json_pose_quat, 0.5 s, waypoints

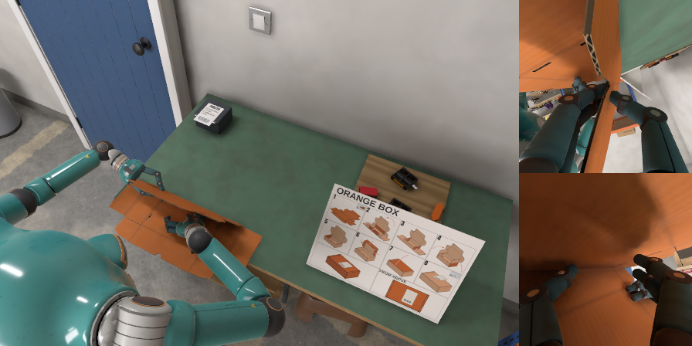R 443 3 25, 45 66 -60, -74 65 17, 80, tips 0 -49 146, 12 48 147, -12 48 147. L 473 113 80, -4 -91 -40, 87 -23 43, 0, tips 0 13 144, 12 -1 146, -12 -2 145. Base. Camera -62 -530 1161, 56 27 -79, 44 -90 1
{"right": {"position": [0.443, 0.003, 0.025], "rotation": [0.372, -0.334, 0.829, 0.251], "gripper": 0.080, "thumb": [0.000, -0.049, 0.146], "index": [0.012, 0.048, 0.147], "middle": [-0.012, 0.048, 0.147]}, "left": {"position": [0.473, 0.113, 0.080], "rotation": [0.460, 0.727, 0.416, -0.294], "gripper": 0.000, "thumb": [0.000, 0.013, 0.144], "index": [0.012, -0.001, 0.146], "middle": [-0.012, -0.002, 0.145]}, "base": [0.000, 0.000, 0.000]}

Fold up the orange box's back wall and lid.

{"right": {"position": [0.443, 0.004, 0.020], "rotation": [0.392, -0.319, 0.819, 0.270], "index": [0.012, 0.048, 0.146]}, "left": {"position": [0.461, 0.113, 0.066], "rotation": [0.460, 0.758, 0.381, -0.262], "thumb": [0.000, -0.009, 0.132], "index": [0.012, 0.018, 0.134], "middle": [-0.012, 0.014, 0.136]}}
